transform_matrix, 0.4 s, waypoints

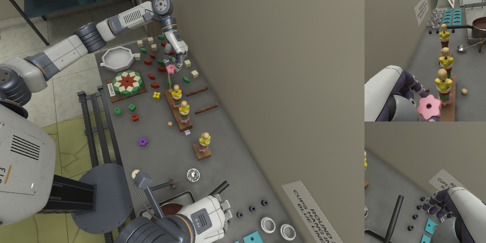R 575 -199 278, 0 0 -100, 98 20 0, 70, tips 15 5 124, 21 89 126, 4 90 126, -12 90 121, -28 92 108. L 584 343 209, -30 -29 -91, -67 74 -2, 21, tips 16 -21 124, 15 -68 125, 6 -44 66, -10 -42 58, -21 -40 53. Camera 536 -194 773, 7 44 -89, 98 -18 -1
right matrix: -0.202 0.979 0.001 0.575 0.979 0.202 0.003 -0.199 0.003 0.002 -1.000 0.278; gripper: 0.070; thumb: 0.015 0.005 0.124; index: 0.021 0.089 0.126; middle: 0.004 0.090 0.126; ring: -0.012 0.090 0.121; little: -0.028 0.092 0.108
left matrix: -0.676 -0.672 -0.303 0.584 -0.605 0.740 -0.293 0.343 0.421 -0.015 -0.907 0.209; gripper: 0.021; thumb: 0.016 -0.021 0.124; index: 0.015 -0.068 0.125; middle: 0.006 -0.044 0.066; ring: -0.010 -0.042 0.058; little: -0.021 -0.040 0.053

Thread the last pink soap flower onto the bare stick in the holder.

right matrix: -0.202 0.979 0.001 0.575 0.979 0.202 0.002 -0.199 0.002 0.002 -1.000 0.278; thumb: 0.015 0.005 0.125
left matrix: -0.674 -0.680 -0.290 0.570 -0.608 0.733 -0.305 0.347 0.420 -0.029 -0.907 0.196; gripper: 0.006; thumb: 0.016 -0.025 0.123; index: 0.016 -0.063 0.124
